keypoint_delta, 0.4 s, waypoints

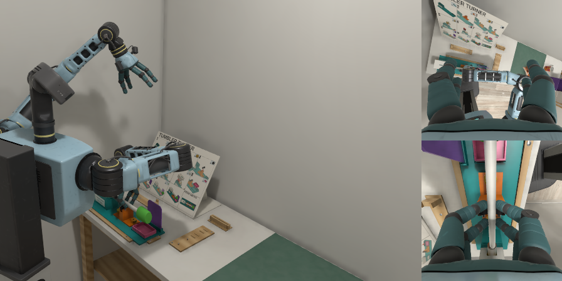R -302 831 1398, 1 100 -2, -70 -1 -71, 9, tips 19 -13 129, 19 12 130, -19 13 130, -19 -12 130. L -254 330 1437, 47 87 16, 81 -36 -47, 112, tips 19 66 131, 19 -66 131, -19 -66 131, -19 66 131. Base. Camera 1697, 2 35 94, 100 -7 0

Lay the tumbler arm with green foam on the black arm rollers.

R498500501494500495506501508t500504499i500490496m500488495r500510496 L500500500500500501500500500 B500500500
